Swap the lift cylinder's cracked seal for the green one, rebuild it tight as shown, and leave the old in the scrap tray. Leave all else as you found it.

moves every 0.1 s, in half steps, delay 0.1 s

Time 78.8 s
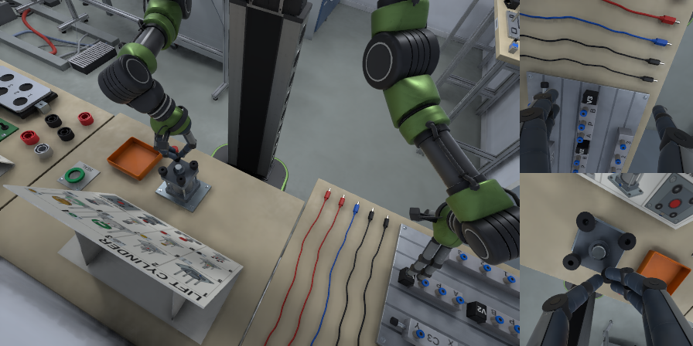C555 R460648365498600499401498483005t500487646i512506643m488513647e449589448 L609646309500600500535500594126t500575645i512426647m488426647e573570371

R508476494500594498500i500509506
R504480498500634498500i500508504m500496499
R502488502498646498500i500500499m500497499
R500496504498650498500i500497498
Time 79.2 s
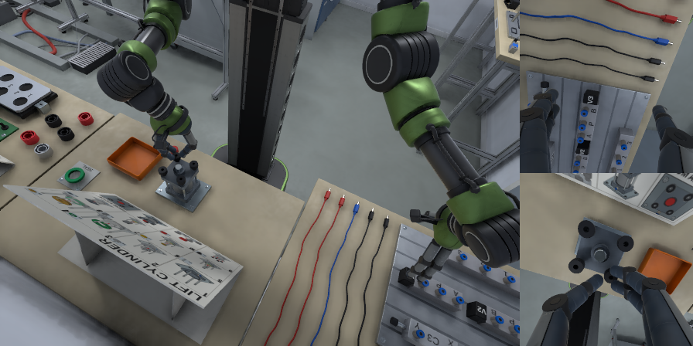C555 R461645363498600501401498512009t500487646i512515649m488513647e449590452 L609646308500600501535500594126t500575645i512426647m488426647e574570371

R498500502496644498500i500497498
R498506500496638500500
R498512498496594500500i500499499
R500520498496512500500
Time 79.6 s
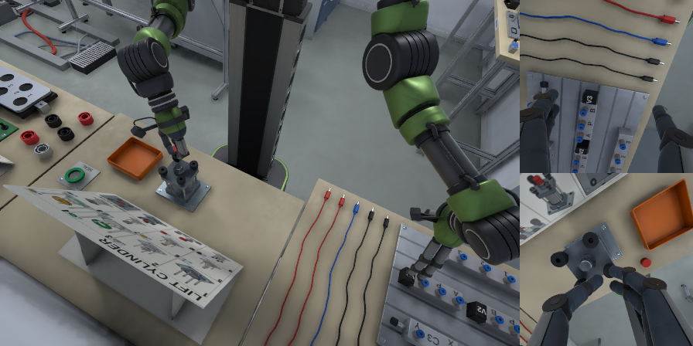C555 R460645364500600502445498584007t500487646i512512647m488511647e450591464 L609646309500600500535500594126t500575645i512426647m488426647e574570371

R500522502498432500500
R500516504498382500500
R500514504498360498500
R500512500498350498500i500502502
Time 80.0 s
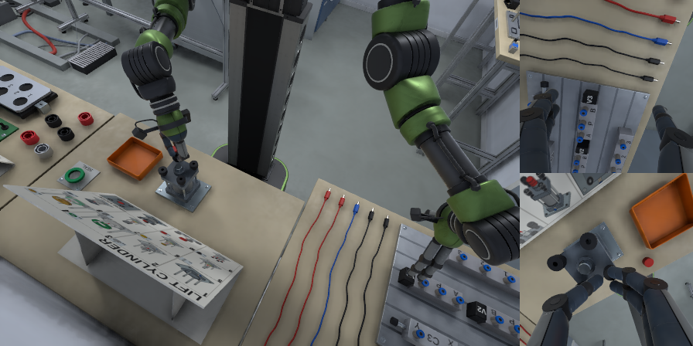C555 R461647364499600501433498574006t500487646i512510645m488511646e450591463 L609646309500600500535500594126t500575645i512426647m488426647e574570371

R500510498500346498500i500503503
R500510498500346496500i500503504
R500506496502370496500i500504505
R502492492500456496500i500505505
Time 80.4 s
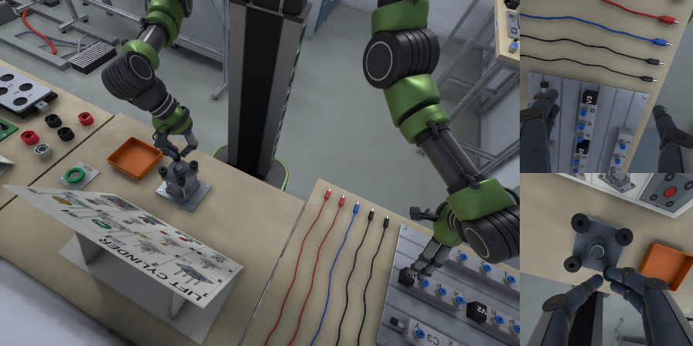C555 R461647366498600500400498496006t500487646i512508644m488512647e449590451 L609646309500600500535500594126t500575645i512426647m488426647e573570371

R504478490500548498500i500508506
R504478490498614498500i500510505
R502484496500640498500
R500492504498648498500i500499499
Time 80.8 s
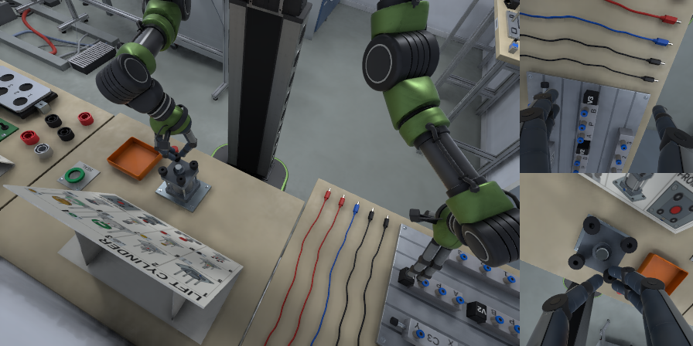C555 R461645363498600500400498500009t500487646i512513649m488513647e449590450 L609646308500600501535500594126t500575645i512426647m488426647e574570371

R498496504498648498500i500497498
R498502504496644500500i500497498
R498508500496634500500
R500506496494598500500i500499499
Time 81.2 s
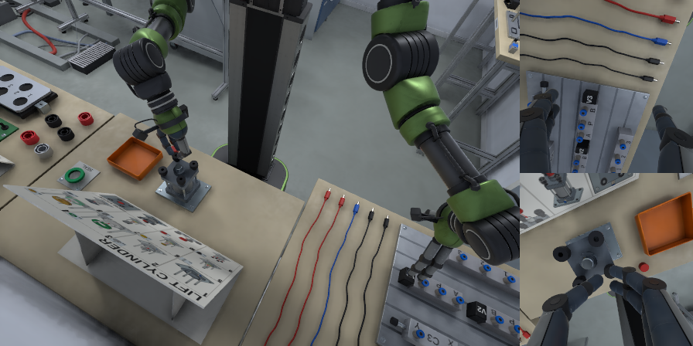C555 R460645364499600502435498576008t500487646i512512648m488511647e450591463 L609646309500600500535500594126t500575645i512426647m488426647e574571371

hold
R500500500
hold
hold
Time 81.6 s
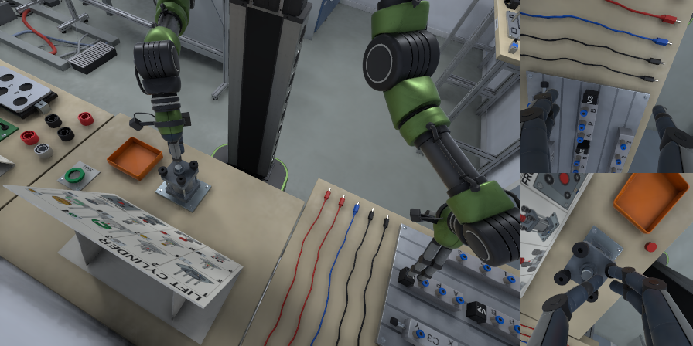C555 R461646363500600500473500596007t500487646i512511647m488511647e449591466 L609646308500600500535500594126t500575645i512426647m488426647e574570371

R498498504500500500500
hold
hold
R500510502500458500500
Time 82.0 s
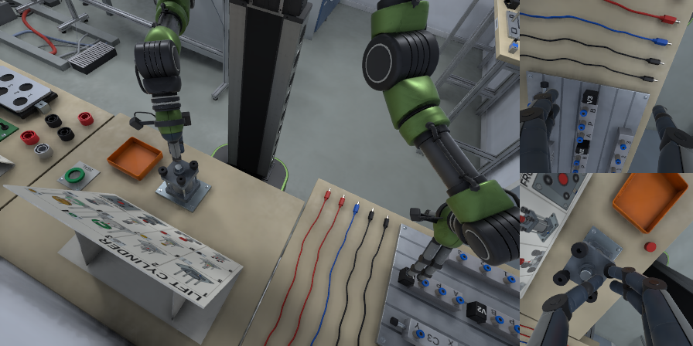C555 R460646363500600500473500596007t500487646i512511647m488511647e449591467 L609646309500600500535500594126t500575645i512426647m488426647e573570371

R500520504502414500500
R500520504500378500500
R502514504500362498500i500501501
R500512502500354498500
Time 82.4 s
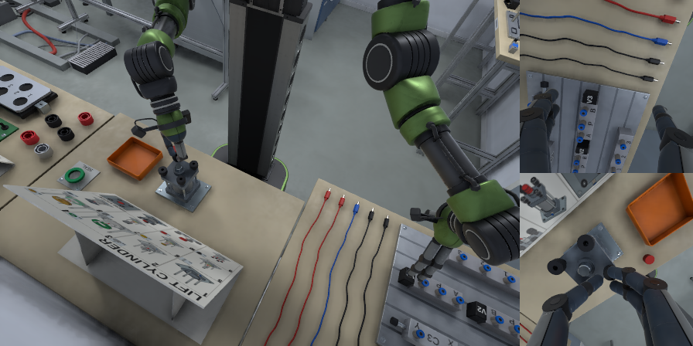C555 R461647364499600501439498579006t500487646i512510645m488511647e450591464 L609646309500600500535500594126t500575645i512426647m488426647e574570371

R500510498500350496500i500503503
R500510498500348496500
R500510496500350496500i500503504
R500498492500418496500i500504505m500499500
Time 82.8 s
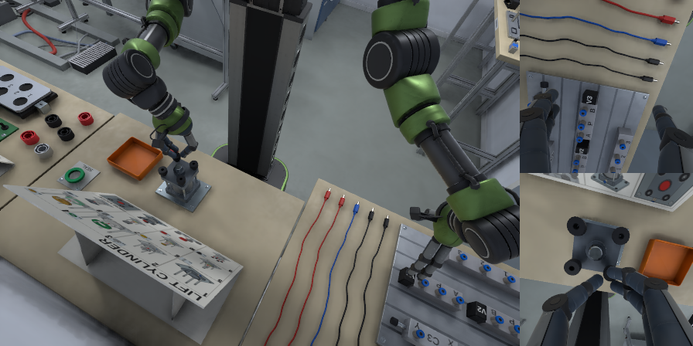C555 R461647366498600500400498505007t500487646i512509644m488512647e449590452 L609646309500600500535500594126t500575645i512426647m488426647e574570371

R502482490500516496500i500506505
R504478488500596498500i500509505
R502482494500636500500i500508503m500494498
R502488502500648500500i500501500m500496499
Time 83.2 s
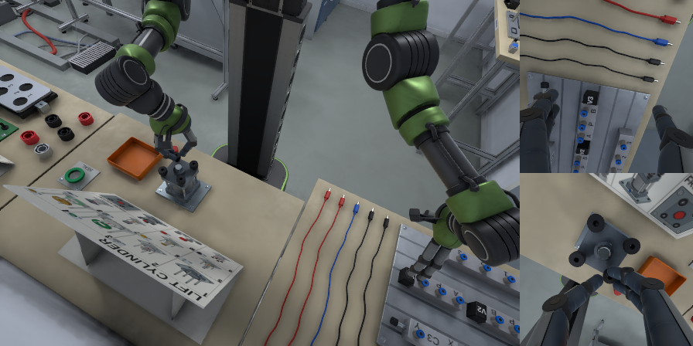C555 R461646364499600500400499491009t500487646i512512648m488514648e449589449 L609646308500600500535500594126t500575645i512426647m488426647e574570371

R500494506498650498500i500498498m500499500
R498500504496646498500i500497498
R496506502496640500500
R498512498496596500500
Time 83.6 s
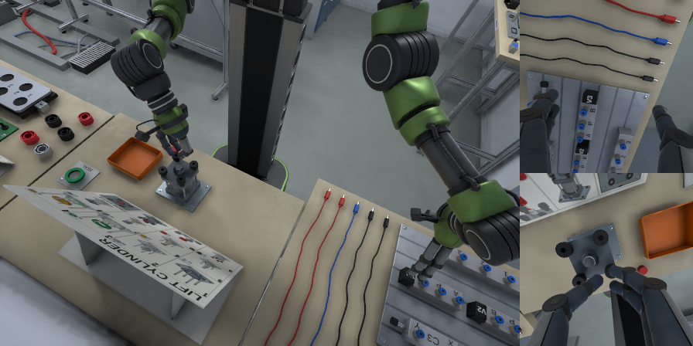C555 R461644364499600502429498570007t500487646i512512647m488511647e450591462 L609646309500600500535500594126t500575645i512426647m488426647e574571371

R500518498496512500500
R502522500498434500500
R502516504498382500500
R500516504498360498500m500501500
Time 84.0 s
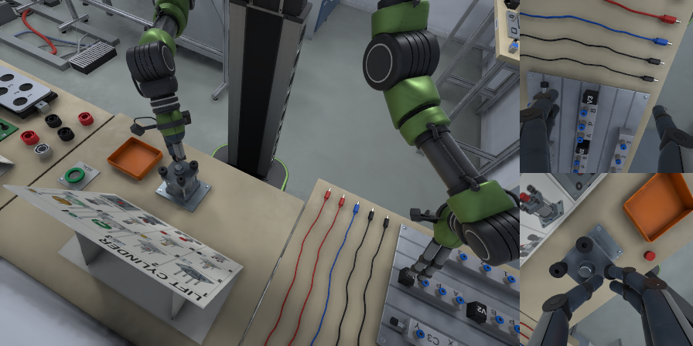C555 R461647364499600501447498585007t500487646i512512646m488511646e450591464 L609646308500600500535500594126t500575645i512426647m488426647e574570371

R498514502498352496500
R498512498500348496500
R500512496500348496500
R500506494500370496500i500502503
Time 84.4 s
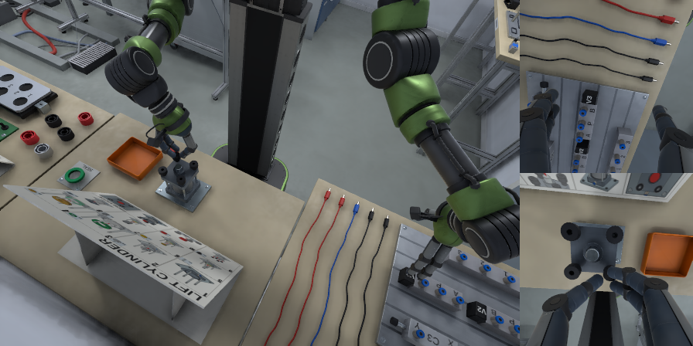C555 R461647365498600500402498518007t500487646i512510644m488512646e449590454 L609646309500600500535500594126t500575645i512426647m488426647e574570371

R502492492500456496500i500505504
R504478492500550498500i500507506
R504478494500616500500i500509505m500495499
R502482502500642498500i500503501m500493498
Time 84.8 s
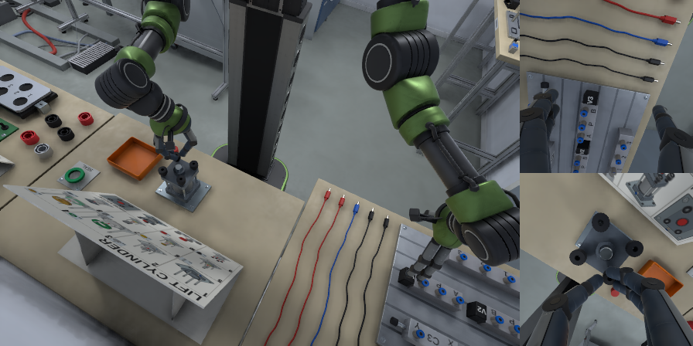C555 R460646364499600500402499481009t500487646i512510647m488516648e449589447 L609646308500600500535500594126t500575645i512426647m488426647e574570371

R500490506498648498500i500499498m500497499
R498496506498648498500
R496504502498644500500m500501500
R498510498496632500500
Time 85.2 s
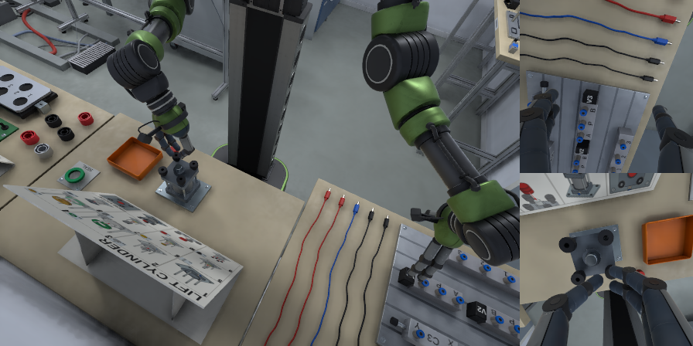C555 R461644364499600502421498561007t500487646i512512647m488511646e450591460 L609646309500600500535500594126t500575645i512426647m488426647e574571371

R500516496496564500500
R502520500496478500500
R500520504498406500500
R500516506498370500500
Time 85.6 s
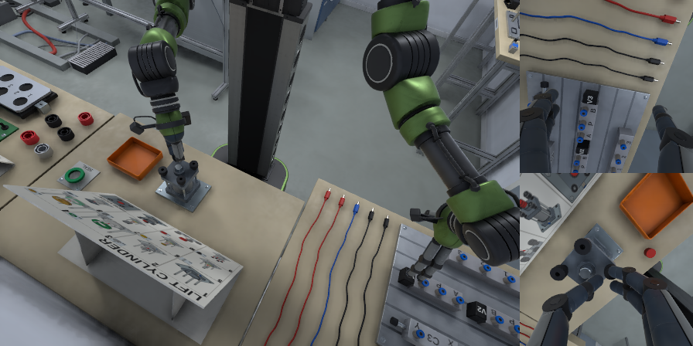C555 R461646363500600501455499589007t500487646i512512646m488512646e450591465 L609646308500600500535500594126t500575645i512426647m488426647e574570371

R500514502498354498500
R500512500500350496500
R500510498500348496500i500502503
R500510496500348496500i500502504m500499500
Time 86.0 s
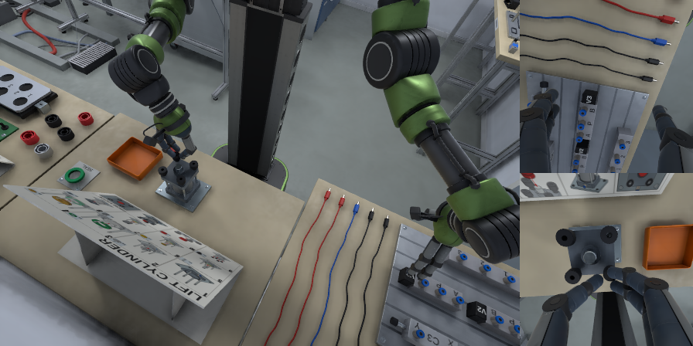C555 R461647365498600500405498531007t500487646i512510644m488512646e449590456 L609646309500600500535500594126t500575645i512426647m488426647e574570371

R500500494500400496500i500504505
R502484492500494496500m500498500
R504478490500580498500i500508505m500496499
R504480494500630498500i500508504
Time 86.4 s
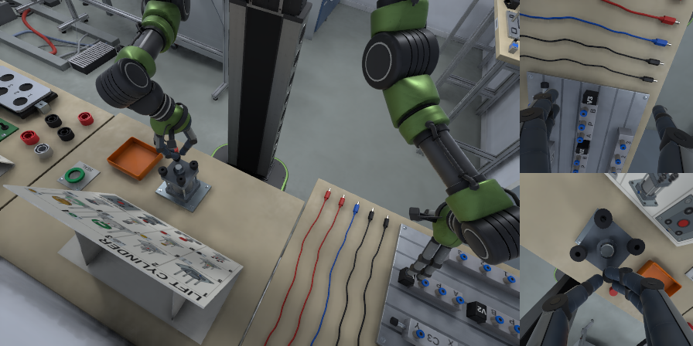C555 R460647365499600500404499473007t500487646i512507646m488516648e449589446 L609646308500600500535500594126t500575645i512426647m488426647e573570371

R502486502500646498500i500502500
R500494506498650498500i500498498m500499500
R496500504498646500500m500501500
R496506502496640500500m500501500
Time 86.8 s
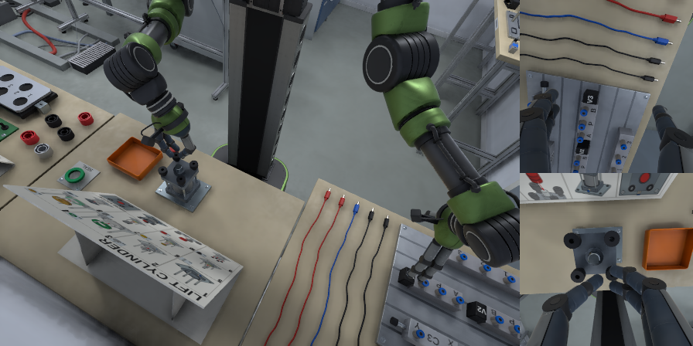C555 R461644363499600501413498550008t500487646i512513648m488511646e449591458 L609646308500600500535500594126t500575645i512426647m488426647e574571371

R498510498496610500500
R500516498496530500500
R502522500498448500500
R502518504498388500500
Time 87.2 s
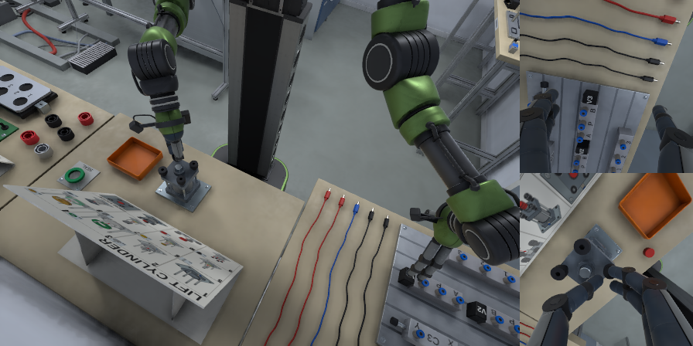C555 R461646363500600501460499592007t500487646i512511647m488511646e450591465 L609646308500600500535500594126t500575645i512426647m488426647e574570371

R500516504498362498500
R500514502498352498500
R500514500500348496500
R498512498500348496500m500502502
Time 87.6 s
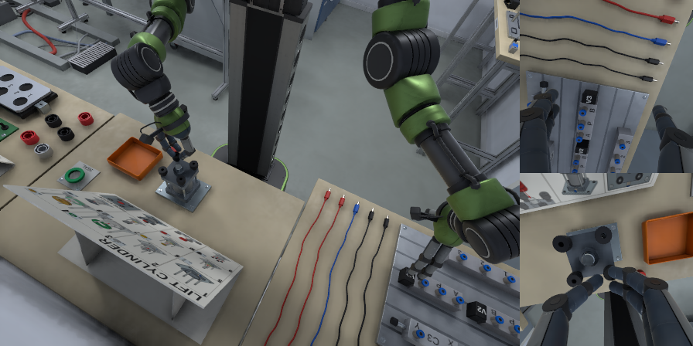C555 R461647365498600501410498543006t500487646i512511645m488510645e449590458 L609646309500600500535500594126t500575645i512426647m488426647e574570371

R500510494500358496500i500501502
R500498492500436496500
R504482488498532496500i500503503m500504503
R502480494500606498500
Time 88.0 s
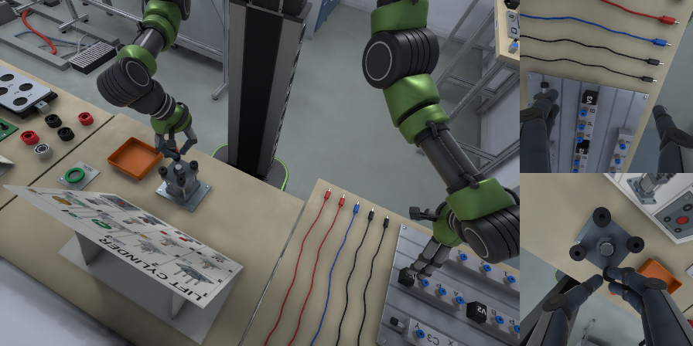C555 R460646365499600499405498470005t500487646i512510646m488509646e449589446 L609646309500600500535500594126t500575645i512426647m488426647e574570371

R500482502500638498500i500501501
R500490506498646498500i500500499m500499499
R498496506498648498500i500499499
R498502502496644500500
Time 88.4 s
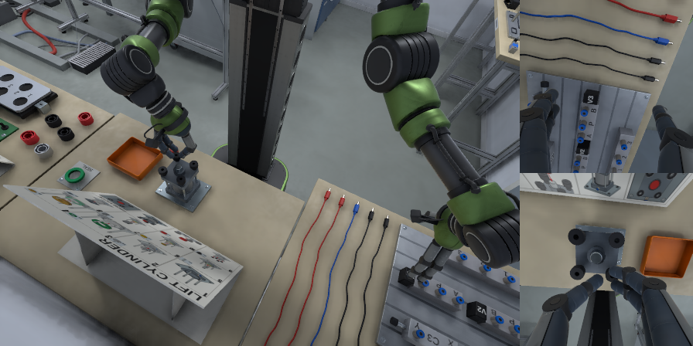C555 R461644363499600501408498538008t500487646i512512647m488513648e449590456 L609646308500600500535500594126t500575645i512426647m488426647e574571371

R498508498496638500500
R500508496496606500500
R500504496496562500500
hold
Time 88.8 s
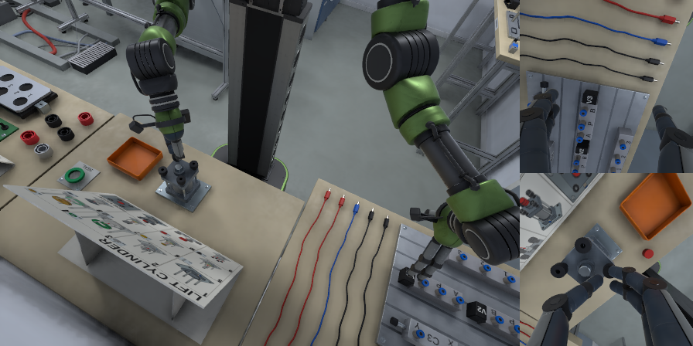C555 R461645364500600502463498593007t500487646i512512647m488511647e450591465 L609646308500600500535500594126t500575645i512426647m488426647e574570371

R498500504
hold
hold
R500508504500458500500
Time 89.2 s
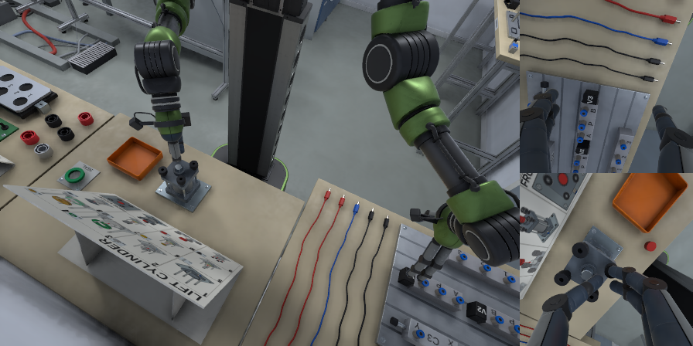C555 R461646363500600501474499597007t500487646i512512647m488511647e449591466 L609646308500600500535500594126t500575645i512426647m488426647e573570371

R500518506500416500500
R500518504500382500500
R500514504498364498500
R500514500498354498500
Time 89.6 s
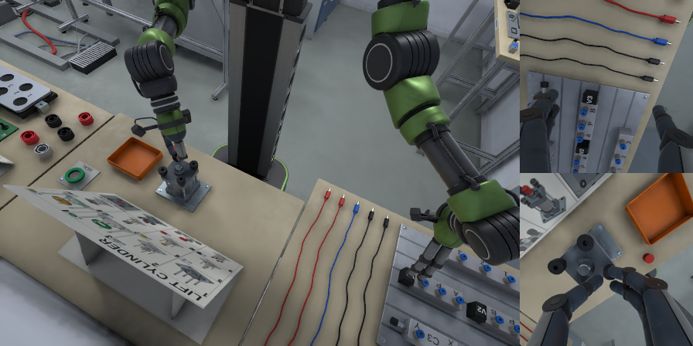C555 R461647364499600501440498580007t500487646i512511645m488511647e450591464 L609646309500600500535500594126t500575645i512426647m488426647e574570371

R500512498500350496500
R500510498500348496500i500502503
R498510496502348496500
R500500494500410496500i500504504
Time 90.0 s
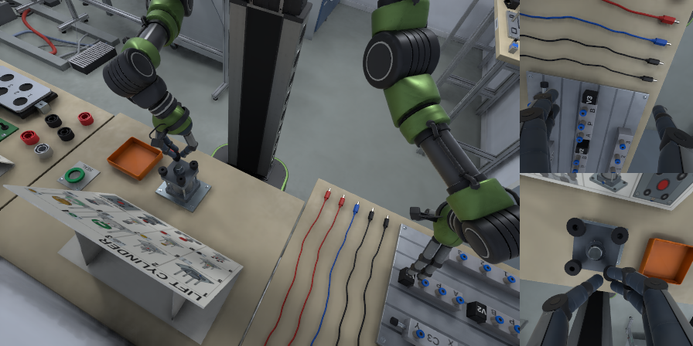C555 R461647365498600500400498507007t500487646i512509644m488513647e449590452 L609646309500600500535500594126t500575645i512426647m488426647e574570371

R502484492500506496500i500506505
R504478490500590498500i500509505m500497499
R502480496500632500500i500508504m500494498
R502486502500646498500i500501500
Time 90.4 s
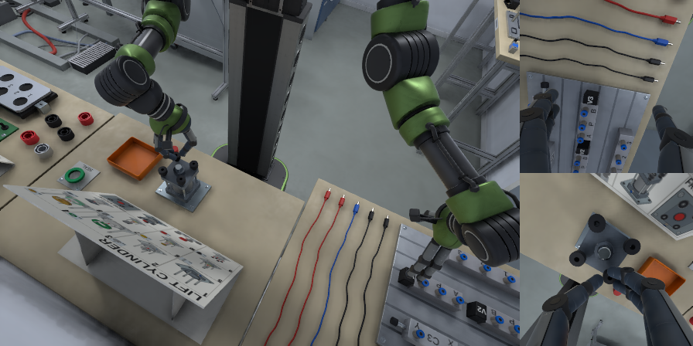C555 R460646364499600500401499489009t500487646i512512648m488515648e449589449 L609646308500600500535500594126t500575645i512426647m488426647e574570371

R500494506498650498500i500498498m500499500
R498500504498648498500
R496506502496642500500
R498512498496604500500
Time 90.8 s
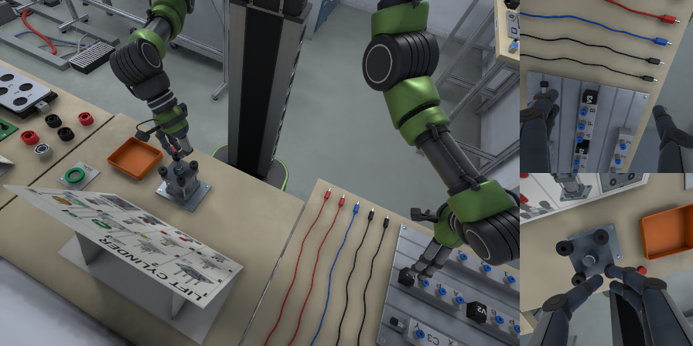C555 R461644364499600502427498569007t500487646i512512647m488511647e450591462 L609646309500600500535500594126t500575645i512426647m488426647e574571371

R500518498496520500500
R502522500498440500500
R500516504498386500500
R500514504498362498500i500500501
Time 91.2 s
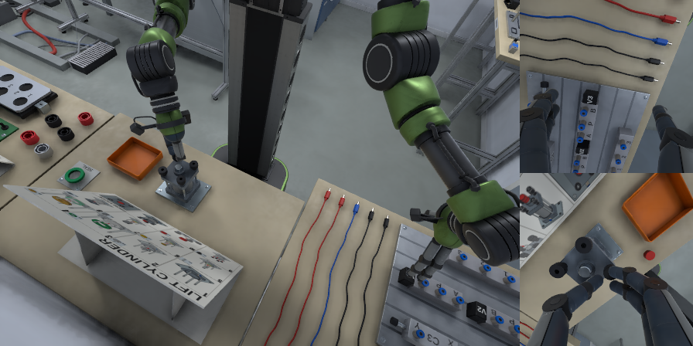C555 R461646364499600501448499586007t500487646i512512646m488511647e450591465 L609646308500600500535500594126t500575645i512426647m488426647e574570371

R500512502498352496500
R500512498500348496500i500501503
R500510498500348496500
R500508496500364496500i500502504
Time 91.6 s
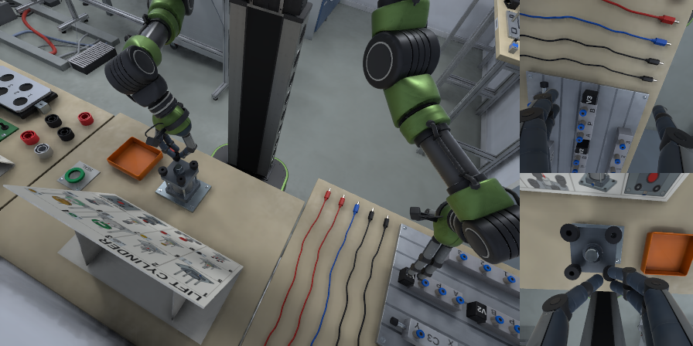C555 R461647365498600500402498520007t500487646i512510644m488512647e449590454 L609646309500600500535500594126t500575645i512426647m488426647e574570371

R502494494500446496500
R504478492500540498500i500506505
R504478492500612498500i500507505m500497499
R504482498500640498500i500506503m500494498
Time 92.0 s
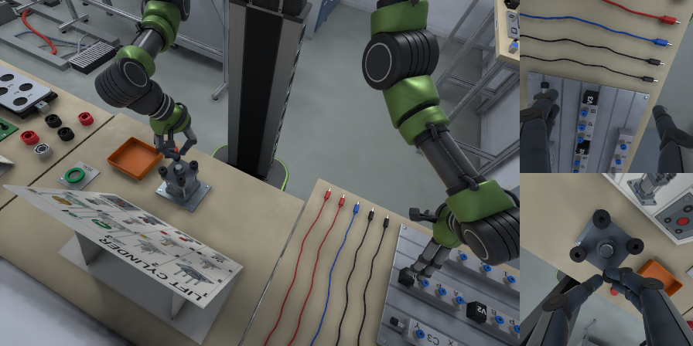C555 R460646365499600500402499479008t500487646i512509647m488516648e449589447 L609646308500600500535500594126t500575645i512426647m488426647e573570371

R500492504500648498500i500500499m500497499
R498496504498650500500i500498498m500499500
R496502502496644500500i500498498m500501500
R498508498496636500500
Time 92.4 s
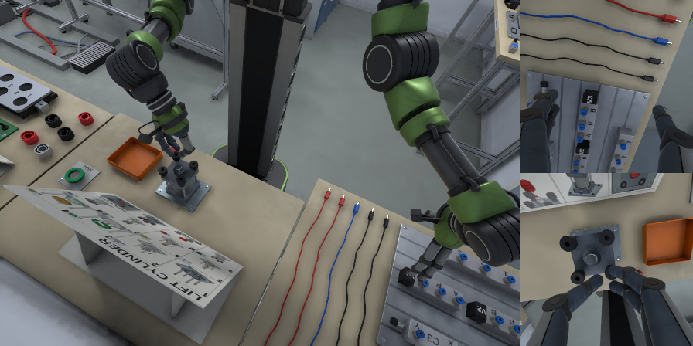C555 R461644364499600502419498559007t500487646i512512648m488511647e450591460 L609646308500600500535500594126t500575645i512426647m488426647e574571371

R500514498496572498500i500500499
R502520498496486498500
R502520502498412500500
R500516504498374500500
